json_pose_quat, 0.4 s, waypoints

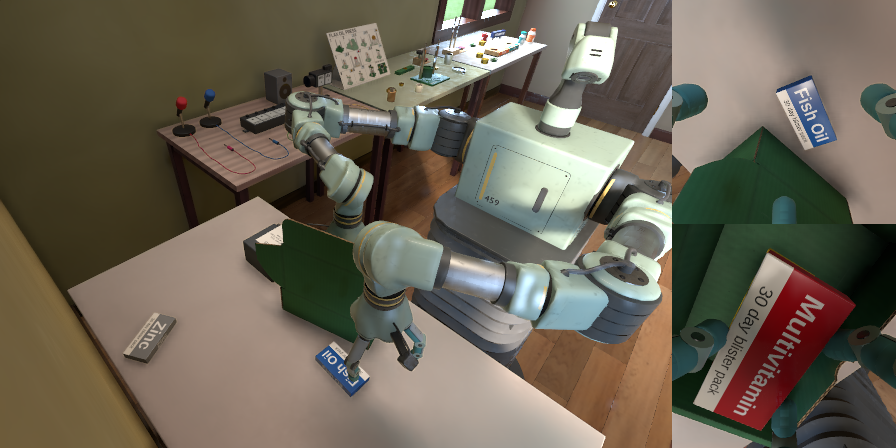R 420 -213 120, 0 0 -100, -96 -29 0, 62, tips 0 -46 147, 30 18 146, -31 18 146. L 560 -4 188, -6 0 -100, 100 6 -6, 104, tips 0 60 147, 52 -30 147, -52 -30 147. Base. Camera 883 187 763, -56 -53 -64, -71 71 4
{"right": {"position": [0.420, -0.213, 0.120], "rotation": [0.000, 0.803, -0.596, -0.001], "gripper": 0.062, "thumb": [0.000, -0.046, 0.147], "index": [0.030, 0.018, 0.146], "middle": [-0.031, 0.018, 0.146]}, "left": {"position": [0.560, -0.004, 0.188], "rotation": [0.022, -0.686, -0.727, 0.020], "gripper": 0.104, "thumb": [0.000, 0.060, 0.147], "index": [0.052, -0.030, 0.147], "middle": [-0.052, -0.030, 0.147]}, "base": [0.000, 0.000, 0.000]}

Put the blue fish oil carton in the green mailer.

{"right": {"gripper": 0.047, "thumb": [0.000, -0.035, 0.145], "index": [0.025, 0.011, 0.144], "middle": [-0.024, 0.011, 0.143]}, "left": {"position": [0.549, -0.070, 0.076], "rotation": [0.023, -0.718, -0.696, 0.023], "gripper": 0.105, "middle": [-0.052, -0.030, 0.146]}}
